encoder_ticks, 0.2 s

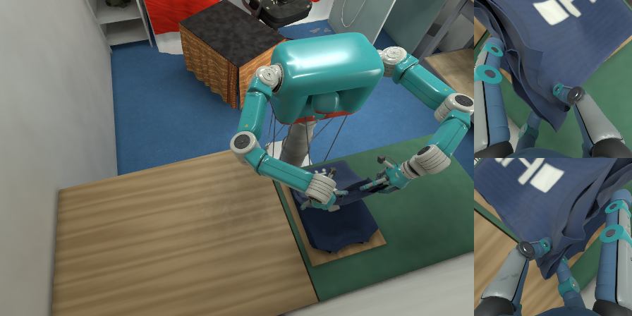R joints 77 45 -48 75 100 -98 43, 531 -172 231, -12 35 -93, 99 7 -10, 0, tips 0 -9 125, 83 0 119, 0 5 127, -75 0 122. L joints 91 36 -68 75 108 -81 61, 517 43 230, -7 -37 -93, -99 -6 10, 1, tips 0 4 125, 75 0 122, 0 -10 125, -83 0 119. Torso joints 412. Base. Camera 809 -544 1132, -49 10 -86, 20 98 0
2927,2559,1497,2897,3188,936,2542,0,0,-9,125,83,0,119,0,5,127,-75,0,122,3082,2463,1276,2903,3278,1130,2746,1,0,4,125,75,0,122,0,-10,125,-83,0,119,412,0,0,2048

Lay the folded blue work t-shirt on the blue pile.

2930,2536,1487,2846,3177,936,2511,0,0,27,93,86,0,117,0,-47,71,-75,0,122,3072,2440,1274,2848,3281,1122,2710,0,0,-30,92,76,0,122,0,34,77,-84,0,118,412,0,0,2048
